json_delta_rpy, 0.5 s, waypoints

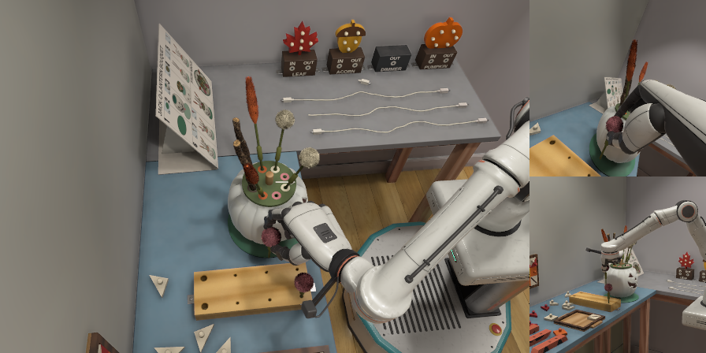R 681 110 229, 42 -37 -83, 23 -84 49, 18, tips 21 38 177, 21 91 178, 9 64 89, -14 60 80, -31 59 72. Base. Camera 763 539 1057, -8 -58 -81, -100 9 3

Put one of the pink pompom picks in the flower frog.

{"arm": {"position": {"x": -35.7, "y": -49.6, "z": 118.9}, "rotation": {"roll": -15.5, "pitch": -8.8, "yaw": -7.0}, "grip": 0.02, "thumb": {"thumb_x": 1.2, "thumb_y": 13.4, "thumb_z": -2.9}, "index": {"index_x": 2.0, "index_y": -12.0, "index_z": -2.7}, "middle": {"middle_x": 0.0, "middle_y": 0.2, "middle_z": 0.1}, "ring": {"ring_x": -0.3, "ring_y": -0.5, "ring_z": 0.2}, "little": {"little_x": 0.5, "little_y": 0.0, "little_z": 0.1}}, "base": {"forward": -0.1, "left": 0.0, "turn_left": 0.0}}
